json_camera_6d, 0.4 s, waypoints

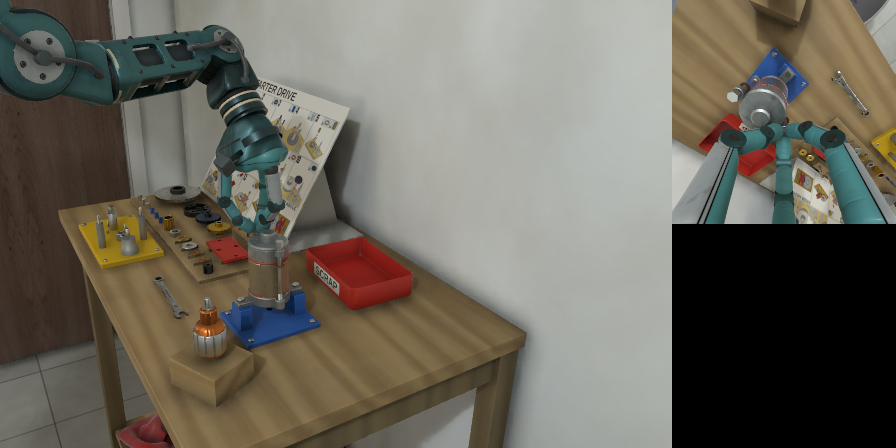R -116 -3 879, 1 91 42, -71 -29 64, 5, tips 0 -11 152, 10 6 152, -9 5 151. Base. Camera 494, 2 -92 -39
{"arm": {"position": [-0.116, -0.003, 0.879], "rotation": [-0.703, 0.306, -0.642, -0.711, -0.293, 0.640], "gripper": 0.005, "thumb": [0.000, -0.011, 0.152], "index": [0.010, 0.006, 0.152], "middle": [-0.009, 0.005, 0.151]}, "base": [0.000, 0.000, 0.000]}

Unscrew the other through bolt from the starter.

{"arm": {"position": [-0.116, -0.002, 0.879], "rotation": [0.024, 0.423, -0.906, -1.000, 0.016, -0.020], "gripper": 0.000, "thumb": [0.000, -0.002, 0.146], "index": [-0.002, -0.002, 0.144], "middle": [0.002, -0.001, 0.144]}, "base": [0.000, 0.000, -0.001]}
